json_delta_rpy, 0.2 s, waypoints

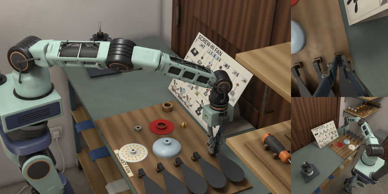R 560 -425 54, 0 0 -100, 100 -10 0, 15. Base. Camera -299 -1432 1122, 41 73 -54, 87 -49 -1

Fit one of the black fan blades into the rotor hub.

{"arm": {"position": {"x": -1.4, "y": 7.3, "z": 54.5}, "rotation": {"roll": 0.0, "pitch": 0.0, "yaw": -0.5}, "grip": 0.00}, "base": {"forward": -0.7, "left": 0.3, "turn_left": -0.1}}
